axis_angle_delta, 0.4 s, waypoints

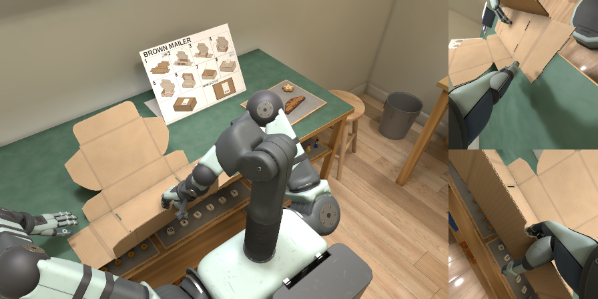R 411 10 816, -4 -1 -100, 95 29 -4, 73, tips 13 -4 105, 17 83 106, 3 80 105, -10 83 102. L 522 362 845, 18 16 -97, -17 98 13, 25, tips 47 -87 63, 22 -120 81, 4 -129 86, -15 -122 82. Base. Camera -223 311 1753, 57 -44 -70, -61 -80 1

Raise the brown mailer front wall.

right position: -0.2 -0.1 -1.3; rotation: -0.19 0.98 0.08 3.0; gripper: 8.1; thumb: 0.0 0.0 0.0; index: 0.0 0.0 0.0; middle: 0.1 1.5 0.1; ring: 0.0 0.0 0.0
left position: 6.6 -2.2 -3.8; rotation: -0.87 -0.50 0.03 13.2; gripper: 2.5; thumb: 0.0 0.0 0.0; index: -0.1 0.0 0.0; middle: 0.0 0.0 0.0; ring: 0.0 0.0 0.0
base: 0.0 0.0 0.0
